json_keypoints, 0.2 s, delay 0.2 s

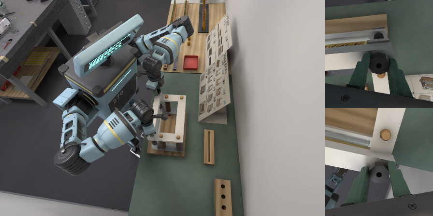R 407 -150 295, 0 0 -100, 77 -64 0, 31. L 304 77 296, 0 0 -100, -10 100 0, 29. Base. Camera 704 -377 1084, -34 40 -85, 85 52 -9
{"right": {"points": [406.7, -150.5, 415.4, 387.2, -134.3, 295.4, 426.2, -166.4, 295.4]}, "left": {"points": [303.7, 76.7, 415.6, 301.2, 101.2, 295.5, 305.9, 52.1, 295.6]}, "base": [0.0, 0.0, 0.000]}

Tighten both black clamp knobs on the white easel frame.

{"right": {"points": [406.8, -150.5, 416.6, 406.7, -140.6, 296.6, 407.0, -160.6, 296.6]}, "left": {"points": [302.8, 76.6, 415.5, 309.8, 83.9, 295.5, 295.6, 69.2, 295.5]}}
